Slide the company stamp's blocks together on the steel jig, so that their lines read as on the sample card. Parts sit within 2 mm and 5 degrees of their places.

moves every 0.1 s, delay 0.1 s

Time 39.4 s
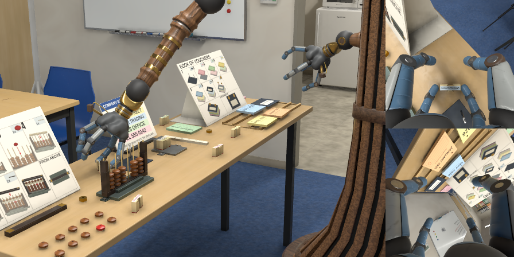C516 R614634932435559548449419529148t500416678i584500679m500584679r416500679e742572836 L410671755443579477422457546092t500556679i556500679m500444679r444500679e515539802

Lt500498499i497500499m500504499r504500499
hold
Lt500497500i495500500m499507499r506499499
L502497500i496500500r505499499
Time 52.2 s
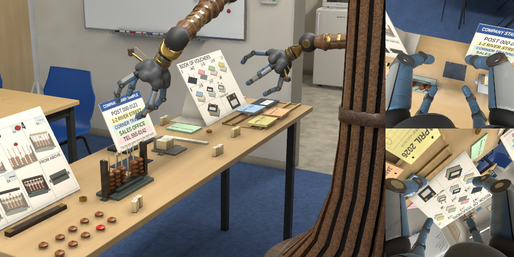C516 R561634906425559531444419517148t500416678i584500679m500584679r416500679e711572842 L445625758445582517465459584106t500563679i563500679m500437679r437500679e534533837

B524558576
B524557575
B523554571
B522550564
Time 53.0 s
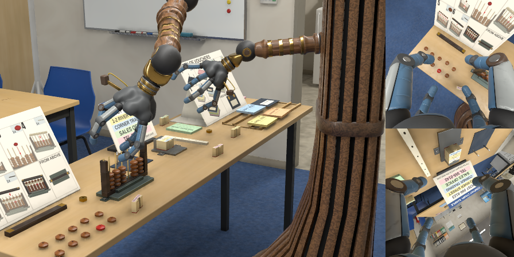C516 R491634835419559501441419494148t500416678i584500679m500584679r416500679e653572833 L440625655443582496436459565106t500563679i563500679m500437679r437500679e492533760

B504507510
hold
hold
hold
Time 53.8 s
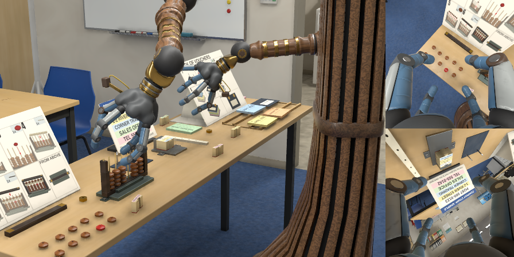C516 R487634830419559498442419492148t500416678i584500679m500584679r416500679e647572831 L442625649443582494434459563106t500563679i563500679m500437679r437500679e489533751

hold
hold
R498503507503499498500t500503501i499500500m500499500r501500500
R495506515507498495500t500509501i493500500m500493500r507500500
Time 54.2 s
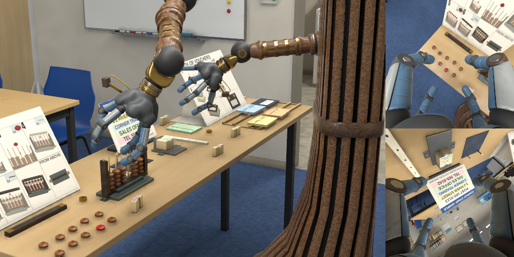C516 R487635832420560499441420491148t500416679i584500679m500584679r416500679e646573832 L442624649442582493434459563106t500563679i563500679m500437679r437500679e489533751

R493508521512496492500t500513500i489500499m500489499r511500499
R492509525515494490500t500510500i489500500m500489500r511500500
R492509526516494488500i488500500m500489500r511500500
R493507525516493487500t500502500i488500500m500488500r512500500
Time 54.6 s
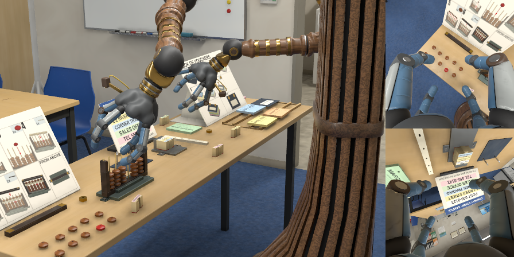C516 R484639841427568505433431473126t500428679i574500679m500574679r426500679e640576835 L442625649443582493434459563106t500563679i563500679m500437679r437500679e489533751

R494506523516493486500t500504500i488500500m500488500r512500500
R495505522515492486500t500509500i488500500m500488500r512500500
R495504522515492485500t500512500i488500500m500488500r512500500
R494504521514492485500t500512500i488500500m500488500r512500500
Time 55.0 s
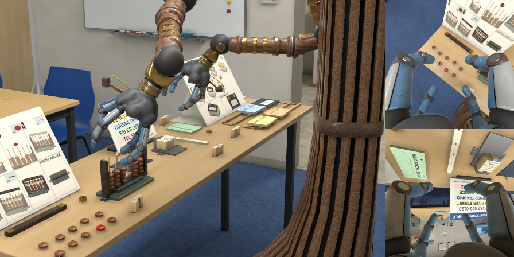C516 R482642852441580514426454450105t500435679i560500679m500560679r440500679e629580839 L442624649443582493434459563106t500563679i563500679m500437679r437500679e489533751

R493503520513491485500t500512500i488500500m500487500r513500500
R494502520513490484500t500512500i488500500m500488500r512500500
R494501519512490484500t500513500i488500500m500487500r513500500
R493501519511491483500t500513500i493500500m500494500r506500500
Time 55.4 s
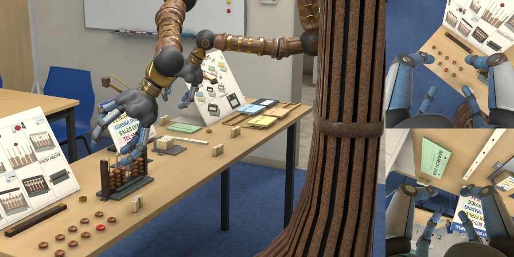C516 R479644862460588524429486431071t500452679i544500679m500544679r456500679e612586838 L442624649443582493434459563106t500563679i563500679m500437679r437500679e489533751

R492501519511490483500t500511500i494500500m500494500r506500500
R492501519510490483500t500506500i496500500m500496500r504500500
R492501518509490483500t500502499i495500499m500494499r506500499
R492501518508489482500t500507497i488500496m500488496r512500496
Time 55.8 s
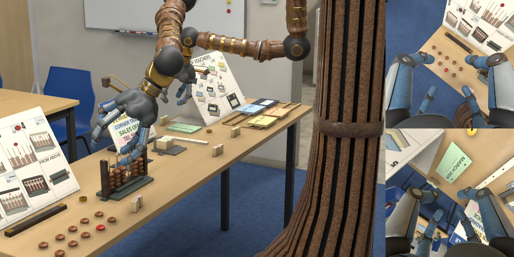C516 R477645870476592531439511422056t500462679i538500679m500538679r462500679e599589834 L442625649443582493434459563106t500563679i563500679m500437679r437500679e489533751

R492502518507489482500t500501500i499500500m500499500r501500500
R491503518506490482500m500503501r497500501
R491504518506490481500
R491505518505489481500
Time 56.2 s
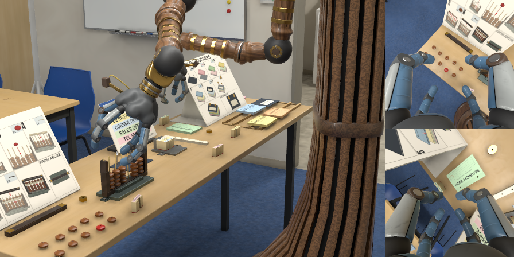C516 R473647878496593537459533415051t500464679i535500679m500535679r465500679e580589826 L442624649443582493434459563106t500563679i563500679m500437679r437500679e489533751

R491507518504489481500m500501500r499500500
R492509518504489481500
R491511517503489481500
R492513518502490482500
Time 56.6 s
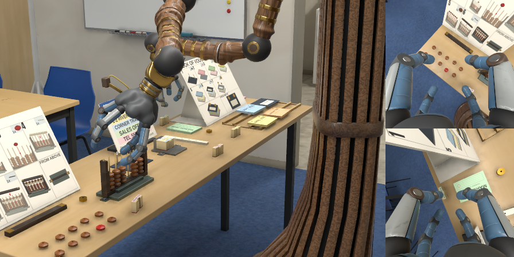C516 R470650886516589543486545412053t500464679i536500679m500537679r463500679e559586820 L442625649443582493434459563106t500563679i563500679m500437679r437500679e489533751

R493516518501490482500
R494518517500491483500
R495518515500493485500
R498517513500494489500
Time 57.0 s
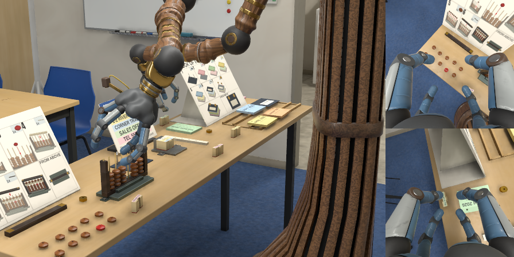C516 R468658894534582546510545411053t500464679i536500679m500537679r463500679e540579820 L442625649443582493434459563106t500563679i563500679m500437679r437500679e489533751

R500513510500496494500
R501510507500498498500
R502505504
hold
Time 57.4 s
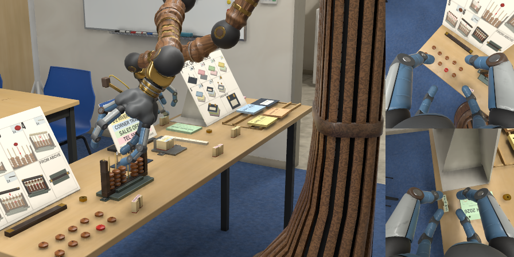C516 R467664898540579547519543412053t500464679i536500679m500537679r463500679e531574824 L442624649443582493434459563106t500563679i563500679m500437679r437500679e489533751

hold
hold
R501507503
R502514507t500503500i497500500m500497500r503500500
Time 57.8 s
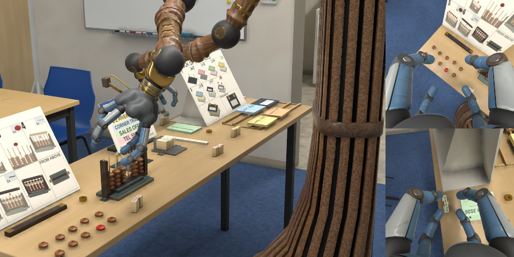C516 R467664898539579547519544412053t500464679i536500679m500537679r463500679e531574825 L442625649443582493434459563106t500563679i563500679m500437679r437500679e489533751

R503517510t500502499i497500499m500497499r503500499
R503517511t500503498i495500498m500495498r505500498
R503514509t500504500i496500500m500496500r504500500
R502510506t500509501i491500501m500492501r508500501
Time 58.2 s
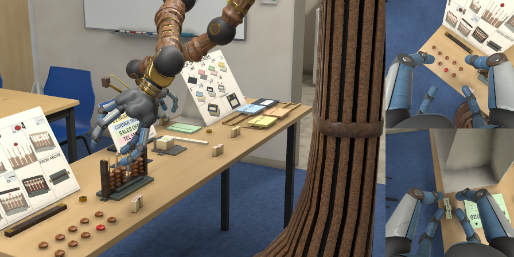C516 R468672902540579547519543412047t500467678i533500678m500533678r467500678e527572829 L442625649443582493434459563106t500563679i563500679m500437679r437500679e489533751

R502505503t500509501i490500501m500491501r509500501
Rt500511500i488500500m500489500r511500500
Rt500502500i497500499m500497499r503500499
R502499499500499500500t500503499i495500498m500495498r505500498
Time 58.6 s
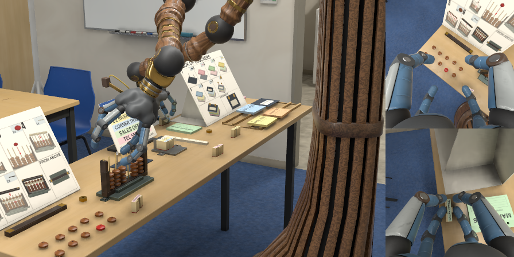C516 R468674904539579547518544412026t500478679i522500679m500524679r476500679e525570831 L442624649443582493434459563106t500563679i563500679m500437679r437500679e489533751

Rt500502499i497500498
R501498499t500504498i496500498m500495498r505500498
R501496498t500503499i497500499
R501494497
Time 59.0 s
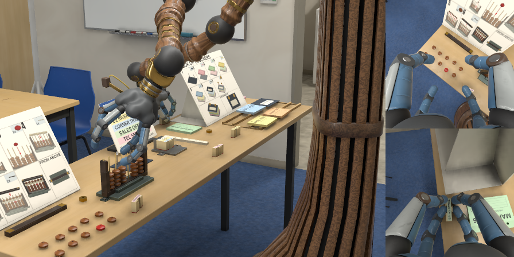C516 R468674903539579548519543412022t500481677i518500677m501522678r478499678e526571831 L442624649443582493434459563106t500563679i563500679m500437679r437500679e489533751

R500490495
R500485492
R500482490
R499482490e500500490
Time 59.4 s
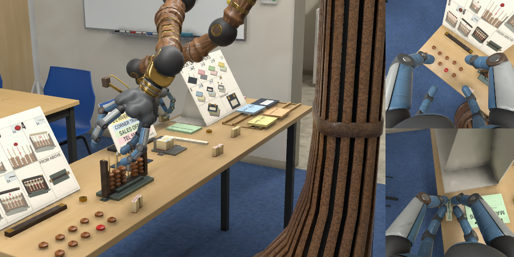C516 R468668900539579548519544412021t500481677i517500677m502522678r478499678e529573827 L442625649443582493434459563106t500563679i563500679m500437679r437500679e489533751

R499485492
R500489494
R501494497m498497499
hold
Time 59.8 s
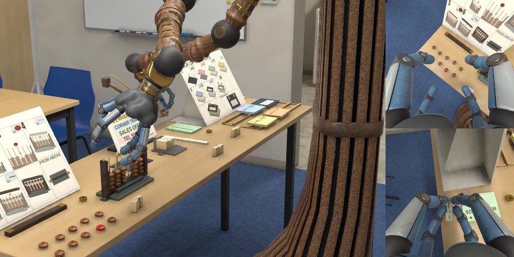C516 R467664898539579548519544412021t500481677i517500677m502522678r478499678e530574824 L442625649443582493434459563106t500563679i563500679m500437679r437500679e489533751

hold
R500486493
R498472485
R496460479r503502499
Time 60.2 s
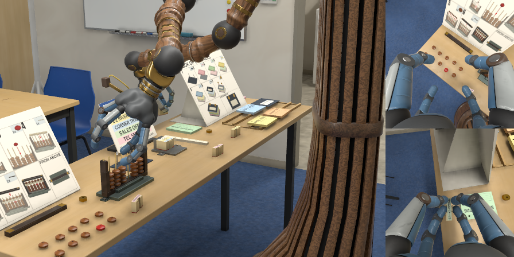C516 R467660896539579548519543412021t500481677i517500677m501522678r478499678e531574823 L442625649443582493434459563106t500563679i563500679m500437679r437500679e489533751

R496453475
R495451473
R496452472500499499500r503501499
R498457468501491498500e512505485
